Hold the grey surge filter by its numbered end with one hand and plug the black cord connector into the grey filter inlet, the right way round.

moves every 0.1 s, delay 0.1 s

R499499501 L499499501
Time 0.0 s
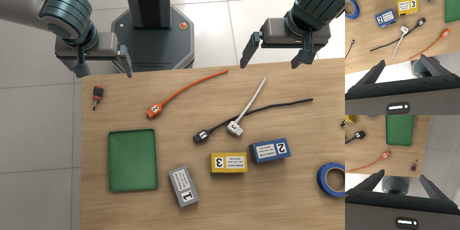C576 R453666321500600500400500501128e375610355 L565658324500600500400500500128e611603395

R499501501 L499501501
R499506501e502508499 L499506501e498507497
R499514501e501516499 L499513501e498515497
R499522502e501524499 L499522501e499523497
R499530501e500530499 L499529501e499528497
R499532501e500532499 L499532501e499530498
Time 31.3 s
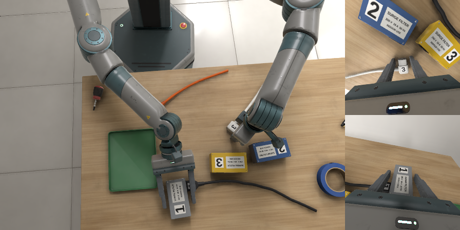C576 R506717229513550414401500485085e438674351 L560725289500600501435500424052e590648369

R494448528 L506454511e502478508
R494444534 L509450516e505474512
R493443537 L511450519
R494447536 L513455519
R495454533 L512461518
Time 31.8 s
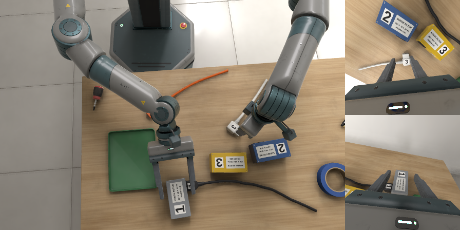C576 R504700239513549414401500485085e427660348 L563710293500600500435500424052e593641374

R496466525 L509472514
L505483510
R498490508
hold
hold
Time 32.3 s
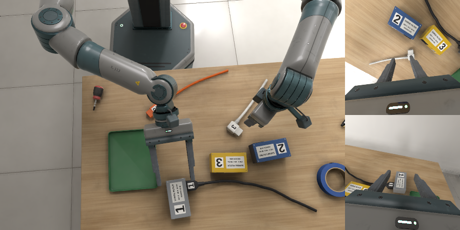C576 R503687247514549414401500485085e420652349 L566700298500600500434500424052e596637378

hold
hold
hold
hold
hold
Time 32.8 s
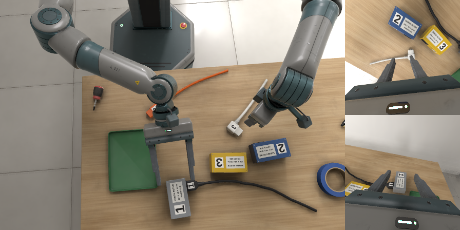C576 R503687247514550414401500485085e420652349 L566700298500600500435500424052e596637378

hold
hold
hold
hold
hold
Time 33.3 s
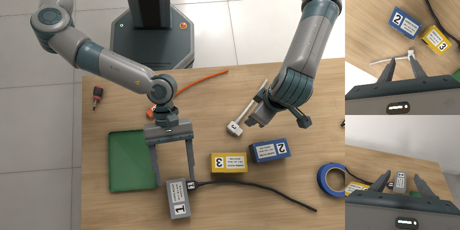C576 R503687247514550414401500485085e420652349 L566700298500600500435500424052e596637378

done
